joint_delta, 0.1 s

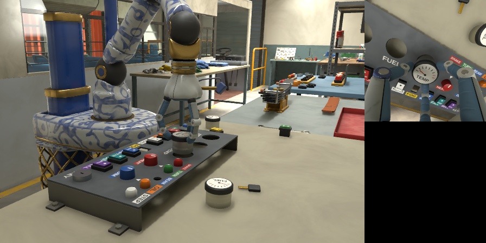R joints -1 33 -41 95 24 60 44, 483 -229 100, 0 0 -100, -2 -100 0, 53, tips 0 -34 146, 30 17 146, -30 17 146. Torso joints 495. Base. Camera 846 -897 322, -47 85 -24, 88 48 1

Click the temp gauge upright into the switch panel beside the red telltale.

R502504501496502505501485t500508498i490494497m511494497
